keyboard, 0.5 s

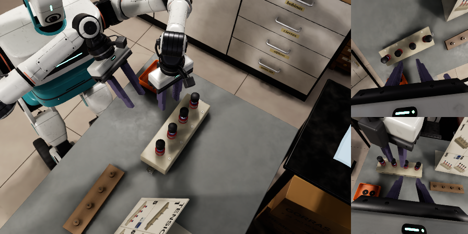R -65 929 616, 48 82 -31, -53 0 -85, 46. L 39 955 624, 0 100 -1, -76 0 -65, 46. Base. Camera 1135, 5 86 51, 100 -6 0

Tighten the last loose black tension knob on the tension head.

L> a7 r5 w21
